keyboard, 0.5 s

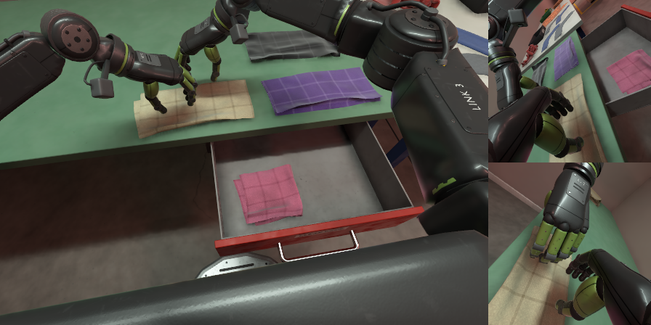R -110 404 483, -8 100 1, -100 -8 -2, 48, tips 15 15 125, 21 78 125, 4 78 126, -12 79 121, -28 81 110. L -157 406 390, 4 100 7, -92 6 -39, 48, tips 15 -15 125, 21 -78 125, 4 -78 126, -13 -78 122, -27 -81 109. Base. Head -10 60. Camera 1292, 0 87 50, 100 0 0

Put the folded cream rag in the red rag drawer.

R> a35 f30 s1 q10 l4 L> d28 f29 w1 k1 e9 j4 x1
